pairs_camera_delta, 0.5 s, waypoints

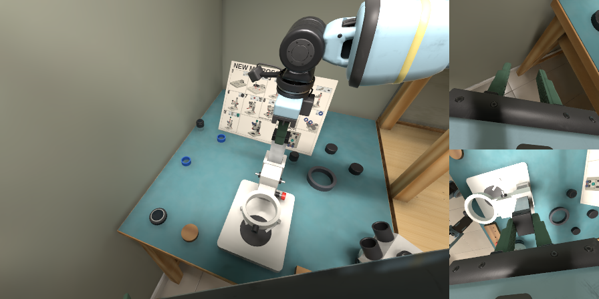R 138 -37 505, 2 67 74, 37 -69 62, 29. L -268 389 512, -32 3 95, 85 -44 30, 46. Base. Head -8 47. Camera 647, 0 -68 -73

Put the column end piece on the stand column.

R: position x=+2 y=+2 z=+1 rotation rx=-0.4 ry=+0.0 rz=+0.0 grip=-9 | L: position x=+0 y=-1 z=+1 rotation rx=-0.1 ry=+0.0 rz=+0.0 | base forward=+0 left=+0 turn_left=+0.0 | head pan=-0.1 tilt=+0.0
